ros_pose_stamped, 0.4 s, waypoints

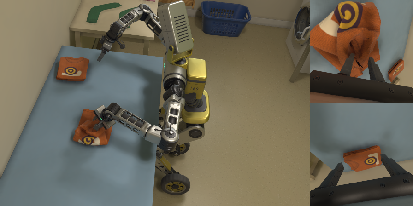R 492 -121 164, 43 1 -90, -1 100 0, 99. L 425 341 72, 43 -33 -84, 66 -52 55, 37. Base. Camera 179 1479 1368, -2 -72 -70, -99 -7 10
right_pose: {position: {x: 0.4924, y: -0.1210, z: 0.1639}, orientation: {x: -0.006, y: 0.976, z: 0.003, w: 0.219}}
right_gripper: {position: 0.0985}
left_pose: {position: {x: 0.4252, y: 0.3413, z: 0.0717}, orientation: {x: 0.862, y: 0.419, z: 0.127, w: 0.256}}
left_gripper: {position: 0.0367}
base: {forward: 0.0000, left: 0.0000, turn_left: 0.000}

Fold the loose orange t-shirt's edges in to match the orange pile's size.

left_pose: {position: {x: 0.4420, y: 0.3291, z: 0.0414}, orientation: {x: 0.864, y: 0.416, z: 0.126, w: 0.256}}
left_gripper: {position: 0.0337}
